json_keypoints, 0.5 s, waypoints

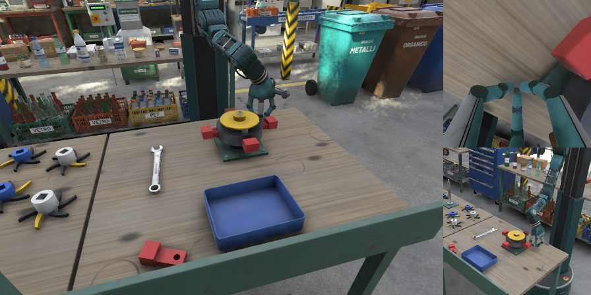R 399 260 36, 0 0 -100, 43 -90 0, 13, tips 0 -16 151, 13 7 151, -12 7 151. Base. Camera 1232 189 478, -82 -8 -57, -7 100 -3
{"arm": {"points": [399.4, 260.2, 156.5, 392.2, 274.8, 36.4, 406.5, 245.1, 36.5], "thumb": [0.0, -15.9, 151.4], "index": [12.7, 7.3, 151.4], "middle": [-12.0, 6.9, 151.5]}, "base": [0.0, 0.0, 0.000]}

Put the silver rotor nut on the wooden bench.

{"arm": {"points": [399.1, 259.9, 135.4, 394.8, 269.0, 15.4, 403.5, 251.0, 15.4], "thumb": [0.0, 1.1, 142.6], "index": [-9.3, -3.7, 137.4], "middle": [10.0, -4.1, 137.4]}, "base": [0.1, 0.0, 0.000]}
